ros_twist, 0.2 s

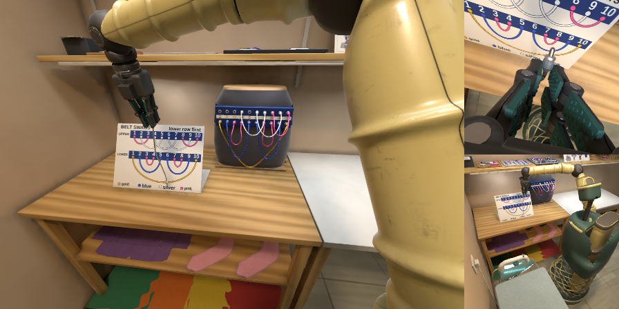R 705 173 1142, 26 -8 -96, -26 -97 1, 12. Head -9 28. Camera 140 -14 1290, 87 -14 -47, -16 -99 0

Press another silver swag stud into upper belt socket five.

twist: {linear: {x: 0.000, y: 0.000, z: 0.000}, angular: {x: 0.00, y: 0.00, z: 0.00}}
gripper: {position: 0.000}
head: {pan: 0.00, tilt: 0.00}
